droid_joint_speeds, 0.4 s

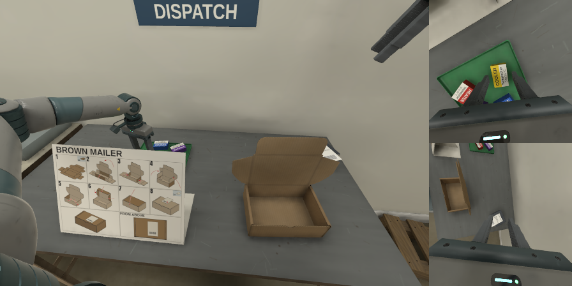R joints 111 22 -69 44 -85 103 -63, 783 -198 505, 24 31 -92, 97 0 25, 44. L joints 94 65 -110 83 -87 73 -165, 602 550 45, 0 0 -100, 5 100 0, 66. Torso joints 684. Base. Head 20 39. Camera 136 32 620, 73 27 -63, 35 -94 0

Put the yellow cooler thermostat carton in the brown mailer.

[0.00, 0.00, 0.00, 0.00, 0.00, 0.00, 0.00, 0.66, -0.06, -0.02, 0.00, -0.03, -0.01, -0.06, -0.01, 0.51, 0.000, 0.000, 0.000, 0.000, 0.00, 0.00]
